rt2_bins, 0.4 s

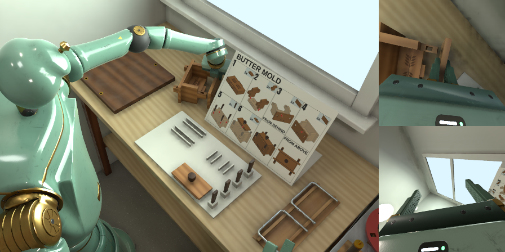R 551 -365 383, 53 59 60, 56 29 -78, 110. L 637 489 71, 18 33 -93, 88 -47 0, 12. Base. Camera 324 -616 1079, 11 64 -76, 99 -17 1

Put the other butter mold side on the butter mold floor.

0 128 128 128 128 128 128 0 126 129 123 128 128 128 255 128 128 128
